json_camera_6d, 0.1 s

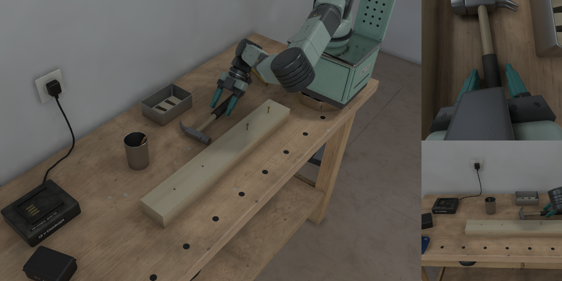R 35 -115 1533, -44 88 17, -82 -47 33, 54. Camera 1840, 1 -75 -67
{"arm": {"position": [0.035, -0.115, 1.533], "rotation": [-0.370, -0.003, -0.929, -0.819, -0.471, 0.328], "gripper": 0.054}}

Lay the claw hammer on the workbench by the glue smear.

{"arm": {"position": [0.034, -0.125, 1.523], "rotation": [-0.370, -0.002, -0.929, -0.819, -0.471, 0.328], "gripper": 0.054}}
